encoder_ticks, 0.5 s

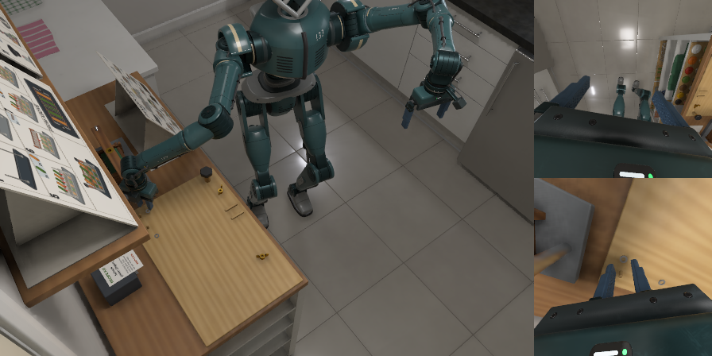R joints 92 23 114 77 82 66 122, 313 -640 53, 0 0 -100, 64 77 0, 28. L joints 129 26 -119 65 124 -97 32, 540 209 391, 0 0 -100, 0 -100 0, 110. Torso joints 406. Base. Camera 1265 -565 1403, -55 21 -81, 35 94 1
3092,2305,3350,2922,2982,2801,3440,28,3512,2348,699,2784,3464,944,2408,110,406,0,0,2048

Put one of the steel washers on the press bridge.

3074,2308,3367,2912,2995,2785,3447,28,3511,2348,699,2783,3464,944,2408,110,406,0,0,2048
